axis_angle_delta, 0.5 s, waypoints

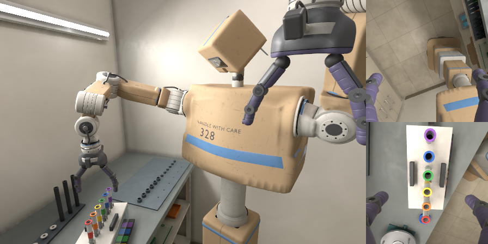R 393 -334 250, 0 -1 -100, -67 74 0, 112, tips 0 -64 146, 0 64 147. L 328 244 569, 0 0 -100, 0 -100 0, 126, tips 0 75 146, 0 -74 147. Base. Camera 644 296 646, -73 -64 -25, -65 76 -1

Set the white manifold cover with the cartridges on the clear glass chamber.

right position: -0.2 0.0 0.0; gripper: 11.2; thumb: 0.0 0.0 0.0; index: 0.0 0.0 0.0
left rotation: 0.99 0.16 0.03 0.1
base: 0.0 0.0 0.0
